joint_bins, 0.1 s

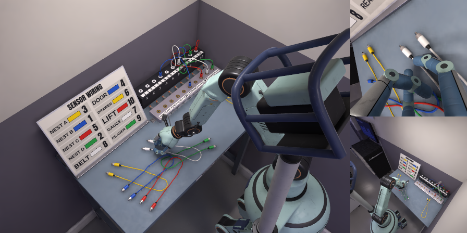R joints -16 31 126 145 25 12, 478 215 43, 49 42 -77, -58 -50 -64, 27, tips 0 28 102, 15 9 146, -15 8 146. Torso joints 287. Base. Camera -89 673 1240, 41 -43 -80, -72 -70 0

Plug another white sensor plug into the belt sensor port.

128 129 127 130 128 127 47 128 128 128 128 128 128 128 128 128 128 128 128 128
